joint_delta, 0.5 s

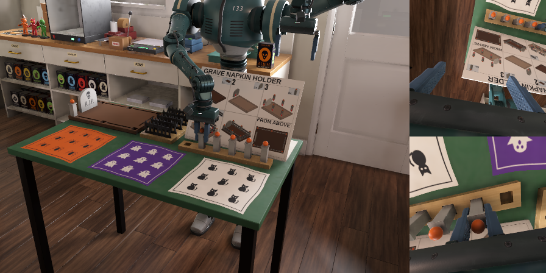R joints 72 -16 -96 36 81 -76 52, 515 95 57, 0 0 -100, 4 -100 0, 25. L joints -15 116 27 110 117 -90 30, 374 371 373, 0 0 -100, 0 -100 0, 110. Torso joints 459. Base. Camera 1627 620 634, -82 -38 -42, -43 90 2

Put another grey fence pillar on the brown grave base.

R574550513611537447549475 B500500500
